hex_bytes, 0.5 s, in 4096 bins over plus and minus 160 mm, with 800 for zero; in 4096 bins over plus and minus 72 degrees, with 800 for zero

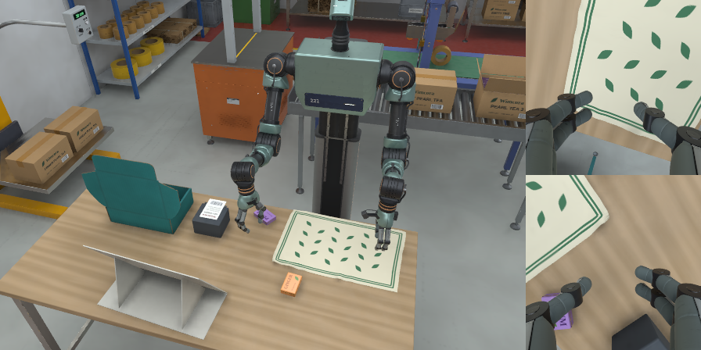R -83 1170 1184, 10 99 -13, -78 -1 -63, 51, tips 0 -35 145, 12 33 146, -12 34 147. L 375 1179 1090, -7 99 -9, 6 10 99, 49, tips 0 33 145, 12 -32 146, -12 -33 146. Base. Camera 1297, -2 62 78, 100 4 0

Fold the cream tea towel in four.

8AE9059B17FC71192096C800800800800800800800800800A4C5479A178B7734E8969800800800800800800800800800800800800
